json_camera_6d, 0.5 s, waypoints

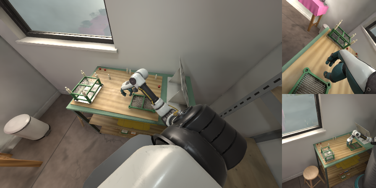R -104 4 735, -1 61 79, -99 -12 9, 24, tips 15 28 125, 24 66 125, 6 66 125, -10 40 66, -21 39 60. Base. Head -40 52. Camera 705, 0 -62 -79
{"arm": {"position": [-0.104, 0.004, 0.735], "rotation": [-0.151, 0.779, -0.608, -0.989, -0.122, 0.089], "gripper": 0.024, "thumb": [0.015, 0.028, 0.125], "index": [0.024, 0.066, 0.125], "middle": [0.006, 0.066, 0.125], "ring": [-0.010, 0.040, 0.066], "little": [-0.021, 0.039, 0.060]}, "base": [0.000, 0.000, 0.000], "head": [-0.699, 0.899]}

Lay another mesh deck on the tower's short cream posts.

{"arm": {"position": [0.015, 0.045, 0.765], "rotation": [-0.199, 0.773, -0.602, -0.980, -0.161, 0.117], "gripper": 0.023, "thumb": [0.015, 0.028, 0.125], "index": [0.024, 0.066, 0.125], "middle": [0.006, 0.066, 0.125], "ring": [-0.010, 0.040, 0.066], "little": [-0.021, 0.039, 0.059]}, "base": [0.000, 0.000, 0.000], "head": [-0.698, 0.899]}
